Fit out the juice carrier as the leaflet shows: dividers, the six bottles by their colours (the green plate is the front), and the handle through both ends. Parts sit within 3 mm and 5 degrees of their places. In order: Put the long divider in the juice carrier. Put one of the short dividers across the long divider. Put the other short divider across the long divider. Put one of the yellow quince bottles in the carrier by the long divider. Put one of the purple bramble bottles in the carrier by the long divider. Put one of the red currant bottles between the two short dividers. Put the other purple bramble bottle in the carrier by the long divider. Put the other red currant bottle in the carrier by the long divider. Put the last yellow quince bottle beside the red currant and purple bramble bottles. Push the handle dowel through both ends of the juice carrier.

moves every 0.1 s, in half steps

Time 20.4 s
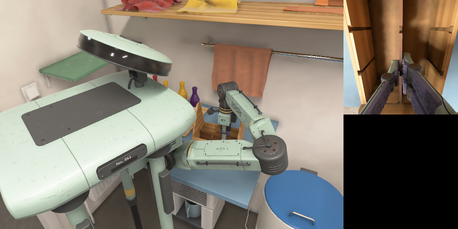C534 R553685477500600500543500590007e569633388

hold
hold
R500498500
R500488500
R500476500
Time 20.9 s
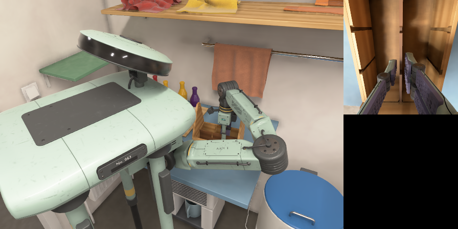C534 R552684477499600500543500590014e569632389

R499464502
R498456506
R498448523e499464524
R495446544500502500500
R488448568
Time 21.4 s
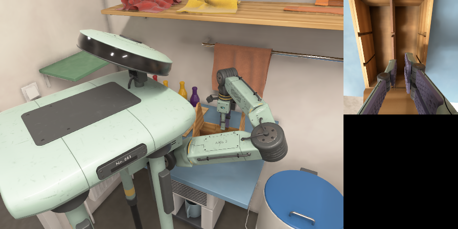C534 R552671484500600500544500590014e568625394

R479456586500504500500
R467468595
R459480596501504498500
R450490592
R442494589502504501500e499500606
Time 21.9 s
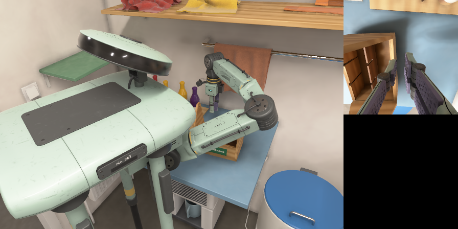C534 R541664509500600500546500589014e570616422

R434494580502504501500e494506602
R426496574501504498500
R419492570501504498500
R418490569
R420492568502502501500
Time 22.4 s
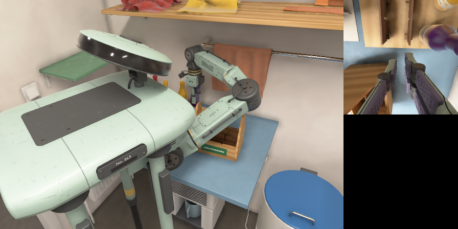C534 R522662527500600499549501587014e564614448

R422494569503504500500
R426494564e462510586
R432494559e464516580
R446498547
R462500534
